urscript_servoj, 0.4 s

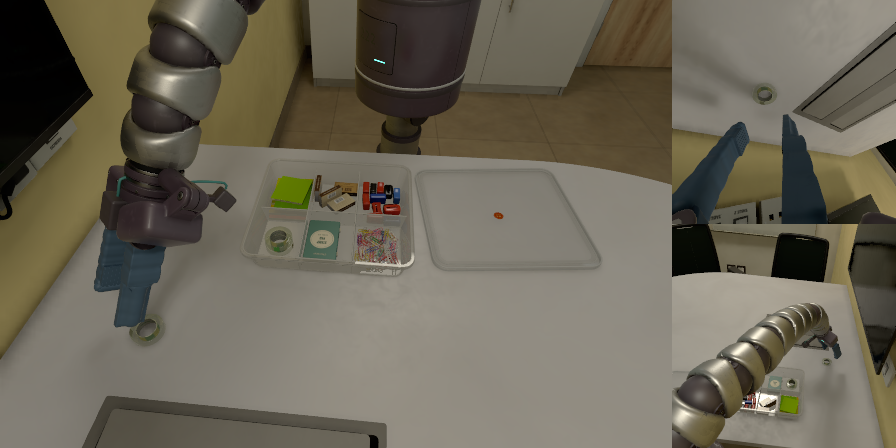R joints -16 31 -4 5 -10 12 28, 853 293 89, 53 12 -84, -7 99 11, 61. Torso joints 261. Camera 807 678 550, -42 -53 -73, -77 64 -1
servoj([-0.2754, 0.5359, -0.0670, 0.0849, -0.1734, 0.2095, 0.4844])
rq_move(120)
set_torso([0.261])

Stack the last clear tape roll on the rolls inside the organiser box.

servoj([-0.2802, 0.5694, -0.0665, 0.0509, -0.1849, 0.2217, 0.4853])
